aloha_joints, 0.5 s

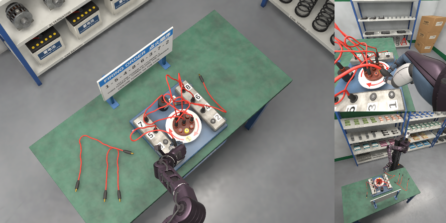R joints 42 133 -90 107 45 -50 172, 83 -709 220, 39 -53 -76, -81 -59 0, 2, tips 12 29 104, 13 50 105, 6 38 52, -8 35 47, -18 35 43. Torso joints 659. Base. Camera -21 -253 1744, 11 -36 -93, -95 -32 1
[0.728, 2.328, -1.567, 1.862, 0.783, -0.873, 3.002, 0.03, 0.012, 0.029, 0.104, 0.013, 0.050, 0.105, 0.006, 0.038, 0.052, -0.008, 0.035, 0.047, -0.018, 0.035, 0.043, 0.659, 0.000, 0.000, 0.000]

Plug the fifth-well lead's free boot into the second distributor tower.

[1.668, 2.299, -1.986, 1.625, 0.117, -1.006, 3.050, 0.00, 0.017, 0.057, 0.090, 0.019, 0.023, 0.091, 0.006, 0.038, 0.052, -0.009, 0.036, 0.047, -0.018, 0.035, 0.043, 0.657, 0.000, 0.000, 0.000]
